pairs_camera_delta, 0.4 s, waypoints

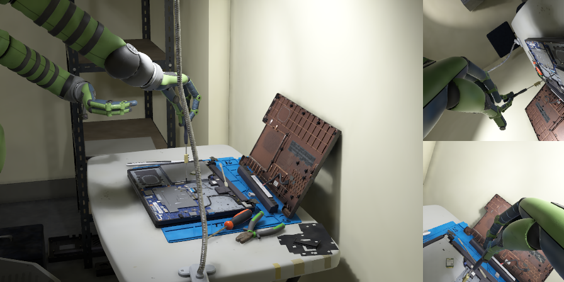R -69 -56 1429, 27 80 53, 72 -54 45, 1, tips 17 33 146, 24 49 142, 6 50 141. L -225 -99 1560, 98 6 -17, 18 -31 93, 26, tips 15 -20 147, 23 -62 144, 7 -62 144. Camera 597, 0 -95 -31

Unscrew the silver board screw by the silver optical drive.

R: position x=-2 y=+1 z=+0 rotation rx=-0.5 ry=+9.8 rz=+3.6 grip=-1 thumb thumb_x=+1 thumb_y=+14 thumb_z=-1 index index_x=-3 index_y=-11 index_z=-5 middle middle_x=+0 middle_y=-7 middle_z=-3 | L: position x=+0 y=+0 z=+0 grip=+1 thumb thumb_x=+0 thumb_y=+1 thumb_z=+0 index index_x=+0 index_y=+0 index_z=+0 middle middle_x=+0 middle_y=+0 middle_z=+0
